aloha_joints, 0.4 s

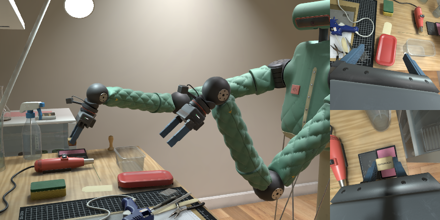R joints 72 20 -57 58 -135 76 31, 1127 -178 67, 50 -1 -87, -2 -100 0, 43. L joints 37 -10 11 112 -2 -101 161, 878 253 151, 73 -10 -68, -14 -99 0, 110. Torso joints 526. Camera 1236 1238 395, -33 -93 -15, -94 33 0
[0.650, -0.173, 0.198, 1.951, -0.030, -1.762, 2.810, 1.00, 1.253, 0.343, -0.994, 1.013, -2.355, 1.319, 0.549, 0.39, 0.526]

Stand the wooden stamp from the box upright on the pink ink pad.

[0.650, -0.173, 0.199, 1.951, -0.030, -1.762, 2.810, 1.00, 1.229, 0.342, -1.003, 0.996, -2.364, 1.286, 0.556, 0.30, 0.526]
